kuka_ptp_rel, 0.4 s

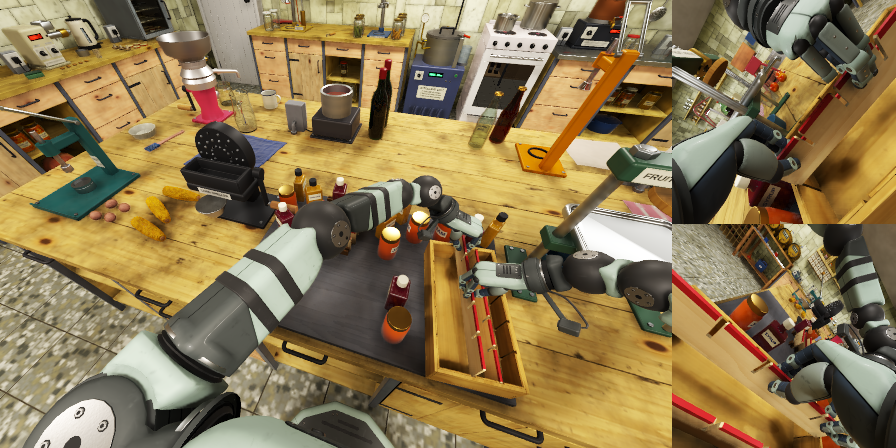R joints 121 56 44 105 21 -37 -112, 461 -179 122, 3 20 -98, 7 98 20, 0, tips 12 33 105, 20 43 106, 5 46 105, -8 37 47. L joints 98 -15 28 33 -28 -43 -50, 587 -169 122, 3 -22 -97, -4 97 -22, 0, tips 13 -31 104, 21 -43 106, 5 -43 105, -8 -36 47. Torso joints 720. Base. Head 18 48. Camera 130 22 631, 63 21 -74, 31 -95 0

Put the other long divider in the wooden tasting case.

R: PTP_REL {A1 -4.11, A2 -0.91, A3 -1.18, A4 -1.14, A5 -3.09, A6 1.80, A7 -1.89}
L: PTP_REL {A1 -4.99, A2 -0.84, A3 -0.19, A4 -4.08, A5 0.96, A6 -0.34, A7 -2.50}
